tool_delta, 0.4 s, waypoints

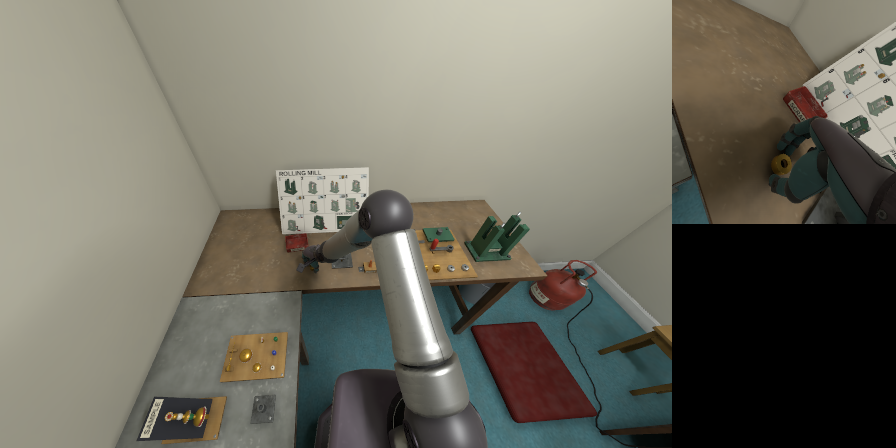R -100 796 533, 0 100 0, -61 0 79, 36, tips 15 21 124, 24 72 125, 6 72 125, -10 41 61, -21 39 56. Base. Camera 1612, 0 71 70, 100 0 0

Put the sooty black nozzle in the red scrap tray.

R493496436500500503489t500508500i500495500m500494500r500499505l500500504 B500500500
